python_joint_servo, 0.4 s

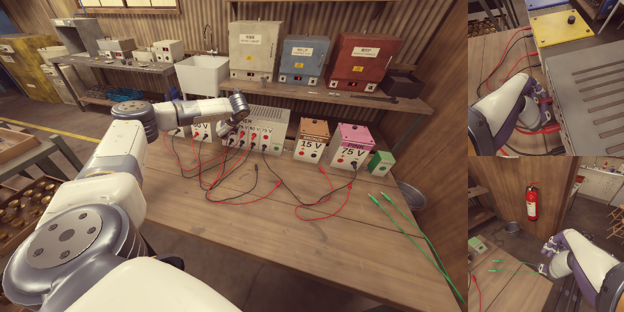R joints 113 66 -88 126 -115 95 -58, 522 -290 304, 43 28 -86, 55 -84 0, 22, tips 15 29 124, 21 65 126, 4 65 125, -12 66 122, -28 68 109. L joints 86 58 -93 81 -123 87 -26, 635 485 88, 53 -3 -85, 41 -87 29, 0, tips 13 -36 105, 18 -57 108, 6 -45 62, -11 -43 56, -22 -42 51. Torso joints 665. Base. Head 39 41. Camera 111 51 545, 59 47 -66, 62 -78 0
right.servo_j([1.972, 1.158, -1.543, 2.195, -2.011, 1.656, -1.019])
right.gripper.move(0.022)
right.move_thumb(0.015, 0.029, 0.124)
right.move_index(0.021, 0.065, 0.126)
right.move_middle(0.004, 0.065, 0.125)
right.move_ring(-0.012, 0.066, 0.122)
right.move_little(-0.028, 0.068, 0.109)
left.servo_j([1.502, 1.006, -1.619, 1.409, -2.139, 1.515, -0.454])
left.gripper.move(0.000)
left.move_thumb(0.013, -0.036, 0.105)
left.move_index(0.018, -0.057, 0.108)
left.move_middle(0.006, -0.045, 0.062)
left.move_ring(-0.011, -0.043, 0.056)
left.move_little(-0.022, -0.042, 0.051)
torso.move(0.665)
base.move(0.000, 0.000, 0.000)
head.move(0.674, 0.719)

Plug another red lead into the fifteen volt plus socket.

right.servo_j([1.970, 1.157, -1.544, 2.193, -2.012, 1.654, -1.020])
right.gripper.move(0.021)
right.move_thumb(0.015, 0.028, 0.124)
right.move_little(-0.027, 0.068, 0.109)
left.servo_j([1.502, 1.019, -1.616, 1.434, -2.145, 1.515, -0.444])
left.move_thumb(0.019, -0.055, 0.094)
left.move_index(0.022, -0.037, 0.095)
left.move_little(-0.021, -0.041, 0.051)
base.move(0.000, 0.000, -0.001)
